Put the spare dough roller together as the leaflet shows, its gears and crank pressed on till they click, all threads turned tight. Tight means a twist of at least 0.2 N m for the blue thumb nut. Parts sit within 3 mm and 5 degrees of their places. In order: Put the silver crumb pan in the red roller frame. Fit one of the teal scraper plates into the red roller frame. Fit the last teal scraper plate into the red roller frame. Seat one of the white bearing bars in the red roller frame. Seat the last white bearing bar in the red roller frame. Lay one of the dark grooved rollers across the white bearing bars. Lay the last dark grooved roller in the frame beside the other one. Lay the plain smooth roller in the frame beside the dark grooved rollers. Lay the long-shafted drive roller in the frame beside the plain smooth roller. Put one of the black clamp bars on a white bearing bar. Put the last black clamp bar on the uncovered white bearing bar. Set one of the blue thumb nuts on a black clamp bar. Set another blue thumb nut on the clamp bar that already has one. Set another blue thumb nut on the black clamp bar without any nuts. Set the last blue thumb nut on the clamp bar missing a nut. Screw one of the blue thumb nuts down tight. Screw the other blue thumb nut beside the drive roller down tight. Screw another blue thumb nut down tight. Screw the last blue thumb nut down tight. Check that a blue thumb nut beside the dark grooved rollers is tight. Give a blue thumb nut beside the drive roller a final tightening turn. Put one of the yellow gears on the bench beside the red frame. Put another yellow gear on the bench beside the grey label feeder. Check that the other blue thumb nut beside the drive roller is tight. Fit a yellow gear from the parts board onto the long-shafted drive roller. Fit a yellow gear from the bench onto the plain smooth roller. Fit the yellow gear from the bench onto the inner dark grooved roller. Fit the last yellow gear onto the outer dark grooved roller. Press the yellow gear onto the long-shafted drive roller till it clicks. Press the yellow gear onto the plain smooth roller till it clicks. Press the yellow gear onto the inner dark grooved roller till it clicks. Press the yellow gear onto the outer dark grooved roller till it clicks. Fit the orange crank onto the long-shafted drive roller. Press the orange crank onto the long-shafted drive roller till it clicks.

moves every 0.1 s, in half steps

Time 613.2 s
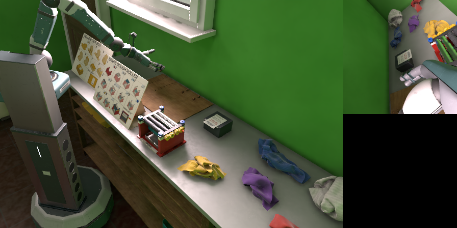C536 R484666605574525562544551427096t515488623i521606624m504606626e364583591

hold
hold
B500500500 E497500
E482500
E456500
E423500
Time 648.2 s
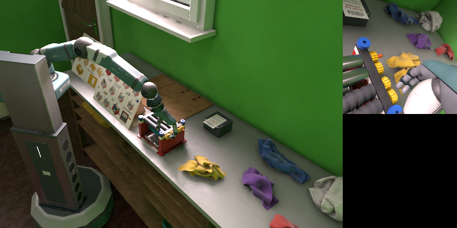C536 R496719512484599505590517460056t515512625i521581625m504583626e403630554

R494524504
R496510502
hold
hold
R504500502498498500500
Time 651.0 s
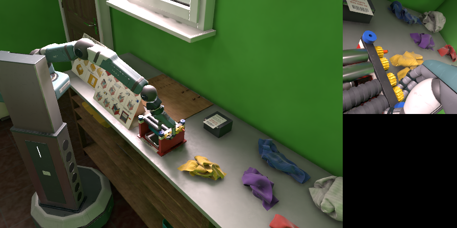C536 R495723512484599503591516462031t517524624i520573625m505566625e403631554

Rt501540483
R500500506
R498500508
R496502510
R494502514
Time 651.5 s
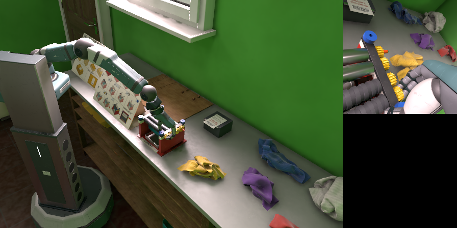C536 R495723512484599503591516462031t517525624i520574625m505567625e403630554

R492502516
R490504516t501537484m500483494
R490504518
Rt501535485i501471492m500481493
hold
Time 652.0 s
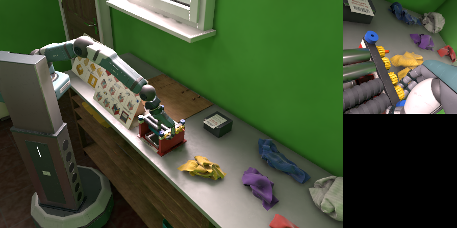C536 R494723513485599503591515462030t516528623i519577625m503569626e402628555

R492504516
hold
R496502512
R500502508t501533485i501469490m502480492
R502502504
R504500504
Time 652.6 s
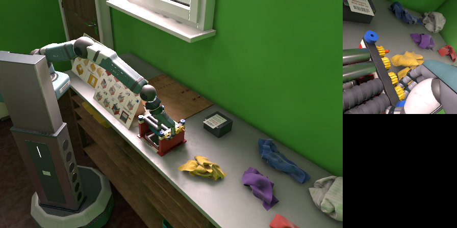C536 R494723513484599503591516462030t516528624i520576625m503568626e403630554

R504500504
R502500506t500536484i500472492m502484493
hold
hold
Rt498520494i500486497m500492497
Rt499500500i500501500m499500500
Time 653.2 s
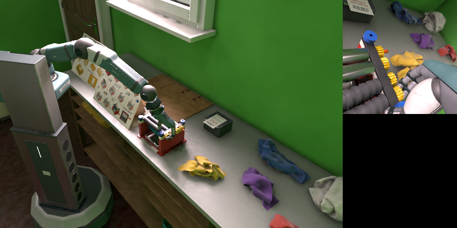C536 R495723513484599503591516462030t517525624i520574625m504567625e403630554

Rt500498500i500502500m499502500
Rt500496500i500504500m500504500
Rt500489500i500510500m500513500
Rt499485500i501513500m501516499
Rt499489500m501511499
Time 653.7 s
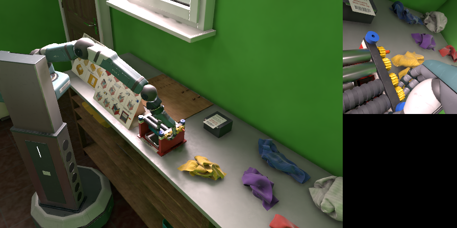C536 R495723513483598503591517463053t516515624i520585625m503579626e403631554

Rt499496500i501501500m501503499
Rt500501500i501494500m500499500
Ri500493500
hold
hold
